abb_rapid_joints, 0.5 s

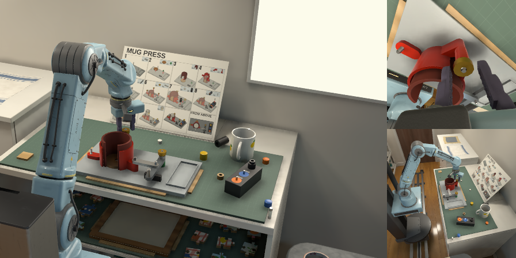R joints -5 24 -4 98 -17 68 -66, 557 21 976, 0 0 -100, 74 -67 0, 35. Torso joints 443. Base. Camera -823 -572 1762, 86 22 -46, 27 -96 5
MoveAbsJ [-5.2,24.5,-3.7,97.7,-16.9,68.1,-65.9], vmax, fine, tool0;
g_MoveTo 35.5;
Set_torso [442.5];
Set_base [0.0,0.0,0.0];

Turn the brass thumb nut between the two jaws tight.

MoveAbsJ [-9.9,25.6,-10.2,96.0,-14.0,69.4,-40.2], vmax, fine, tool0;
g_MoveTo 22.5;
